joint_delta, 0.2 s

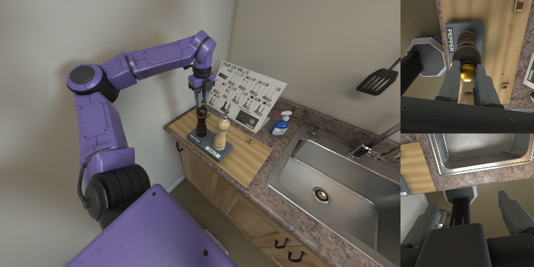R joints 143 0 18 27 57 -159 78, 553 -199 487, 0 0 -100, 0 -100 0, 94. L joints 142 64 50 97 71 119 62, 485 370 254, 1 0 -100, 97 -25 0, 24. Torso joints 805. Base. Head 41 49. Camera 109 51 604, 50 43 -75, 66 -75 0

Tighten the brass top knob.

R500500500501500501499500 L518488473497519491131477 B500500500
